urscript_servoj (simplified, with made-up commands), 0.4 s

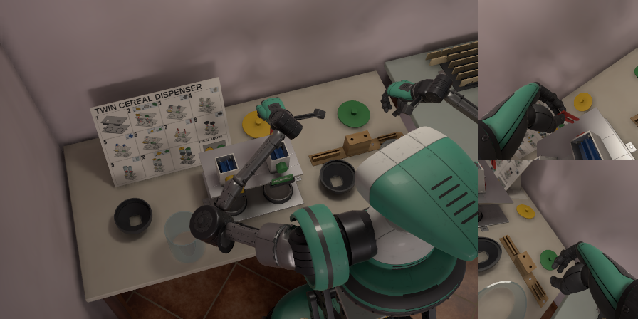R joints 34 62 -26 121 62 -73 17, 467 -225 1005, -1 0 -100, 90 43 -1, 12, tips 15 33 125, 24 61 125, 7 60 125, -10 40 66, -21 39 59. L joints 53 46 -43 125 34 -91 53, 501 151 1058, 15 1 -99, -99 0 -15, 0, tips 15 -39 124, 24 -53 125, 7 -54 125, -10 -43 56, -22 -41 51. Torso joints 302. Base. Camera -394 487 2464, 49 -12 -86, -28 -96 -2
right: servoj([0.5936, 1.0816, -0.4553, 2.1170, 1.0863, -1.2703, 0.2918])
right: rq_move(222)
right: set_thumb([0.015, 0.033, 0.125])
right: set_index([0.024, 0.061, 0.125])
right: set_middle([0.007, 0.060, 0.125])
right: set_ring([-0.010, 0.040, 0.066])
right: set_little([-0.021, 0.039, 0.059])
left: servoj([0.9182, 0.8018, -0.7503, 2.1730, 0.5897, -1.5937, 0.9211])
left: rq_move(255)
left: set_thumb([0.015, -0.039, 0.124])
left: set_index([0.024, -0.053, 0.125])
left: set_middle([0.007, -0.054, 0.125])
left: set_ring([-0.010, -0.043, 0.056])
left: set_little([-0.022, -0.041, 0.051])
set_torso([0.302])
set_base([0.000, 0.000, 0.0000])

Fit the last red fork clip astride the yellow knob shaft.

right: servoj([0.5917, 1.0813, -0.4567, 2.1162, 1.0843, -1.2689, 0.2914])
right: rq_move(221)
right: set_index([0.024, 0.061, 0.126])
right: set_middle([0.007, 0.061, 0.125])
right: set_ring([-0.010, 0.040, 0.065])
left: servoj([0.7724, 1.1245, -0.5070, 2.2291, 0.8397, -1.4286, 0.8090])
left: set_thumb([0.017, -0.057, 0.117])
left: set_index([0.022, -0.043, 0.121])
left: set_middle([0.006, -0.046, 0.122])
left: set_little([-0.021, -0.041, 0.052])
set_base([0.000, 0.000, -0.0002])
